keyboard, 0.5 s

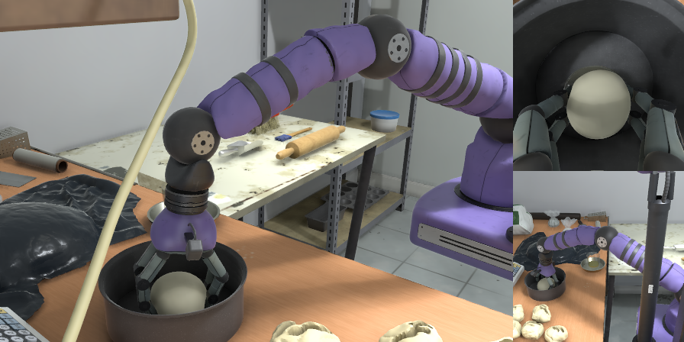R -110 444 647, -10 99 -6, -94 -12 -31, 64, tips 19 -40 147, 18 40 147, -18 38 147, -18 -39 146. Camera 468, 0 35 94, 100 -1 0

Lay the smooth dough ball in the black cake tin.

> f1 x15 thumb 0 -2 0 index 0 2 1
